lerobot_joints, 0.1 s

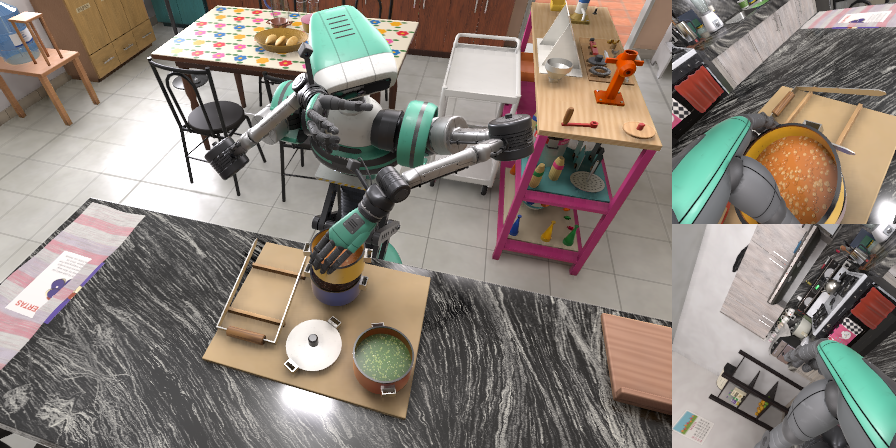R joints 97 14 -45 118 28 -73 144, 439 128 478, 25 96 12, 97 -25 2, 96, tips 15 -12 123, 21 106 124, 4 106 125, -13 107 122, -28 104 102. L joints -31 127 53 109 -60 47 -159, 511 117 165, -12 -24 -96, -88 48 -1, 96, tips 18 26 117, 22 -117 117, 4 -116 121, -12 -112 119, -28 -107 100. Torso joints 202. Base. Camera 1111 368 922, -64 -27 -72, -36 93 -3
{"right_j1.pos": 97.2, "right_j2.pos": 14.2, "right_j3.pos": -45.4, "right_j4.pos": 118.1, "right_j5.pos": 28.1, "right_j6.pos": -72.5, "right_j7.pos": 143.9, "right_grip.pos": 100, "right_thumb_x.pos": 14.9, "right_thumb_y.pos": -12.0, "right_thumb_z.pos": 123.1, "right_index_x.pos": 21.1, "right_index_y.pos": 105.6, "right_index_z.pos": 124.2, "right_middle_x.pos": 3.9, "right_middle_y.pos": 106.3, "right_middle_z.pos": 125.3, "right_ring_x.pos": -12.6, "right_ring_y.pos": 106.7, "right_ring_z.pos": 121.6, "right_little_x.pos": -28.1, "right_little_y.pos": 104.4, "right_little_z.pos": 102.2, "left_j1.pos": -30.7, "left_j2.pos": 126.7, "left_j3.pos": 53.5, "left_j4.pos": 108.7, "left_j5.pos": -60.3, "left_j6.pos": 47.0, "left_j7.pos": -159.0, "left_grip.pos": 100, "left_thumb_x.pos": 17.9, "left_thumb_y.pos": 25.6, "left_thumb_z.pos": 116.6, "left_index_x.pos": 21.7, "left_index_y.pos": -117.0, "left_index_z.pos": 117.4, "left_middle_x.pos": 4.2, "left_middle_y.pos": -115.6, "left_middle_z.pos": 120.8, "left_ring_x.pos": -12.5, "left_ring_y.pos": -112.0, "left_ring_z.pos": 119.3, "left_little_x.pos": -28.3, "left_little_y.pos": -107.4, "left_little_z.pos": 99.9, "t1.pos": 202.2, "forward.pos": 0.0, "left.pos": 0.0, "turn_left.pos": 0.0}

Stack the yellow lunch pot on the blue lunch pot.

{"right_j1.pos": 97.2, "right_j2.pos": 14.2, "right_j3.pos": -45.5, "right_j4.pos": 118.2, "right_j5.pos": 28.0, "right_j6.pos": -72.6, "right_j7.pos": 143.9, "right_grip.pos": 100, "right_thumb_x.pos": 14.9, "right_thumb_y.pos": -12.0, "right_thumb_z.pos": 123.1, "right_index_x.pos": 21.1, "right_index_y.pos": 105.6, "right_index_z.pos": 124.3, "right_middle_x.pos": 3.9, "right_middle_y.pos": 106.3, "right_middle_z.pos": 125.3, "right_ring_x.pos": -12.6, "right_ring_y.pos": 106.7, "right_ring_z.pos": 121.6, "right_little_x.pos": -28.1, "right_little_y.pos": 104.3, "right_little_z.pos": 102.2, "left_j1.pos": -34.9, "left_j2.pos": 126.9, "left_j3.pos": 56.0, "left_j4.pos": 106.6, "left_j5.pos": -56.4, "left_j6.pos": 47.2, "left_j7.pos": -167.9, "left_grip.pos": 100, "left_thumb_x.pos": 11.5, "left_thumb_y.pos": 6.3, "left_thumb_z.pos": 122.6, "left_index_x.pos": 19.8, "left_index_y.pos": -92.3, "left_index_z.pos": 124.4, "left_middle_x.pos": 5.8, "left_middle_y.pos": -95.1, "left_middle_z.pos": 123.6, "left_ring_x.pos": -10.5, "left_ring_y.pos": -99.3, "left_ring_z.pos": 122.9, "left_little_x.pos": -28.3, "left_little_y.pos": -107.8, "left_little_z.pos": 99.5, "t1.pos": 202.4, "forward.pos": 0.0, "left.pos": 0.1, "turn_left.pos": 0.0}
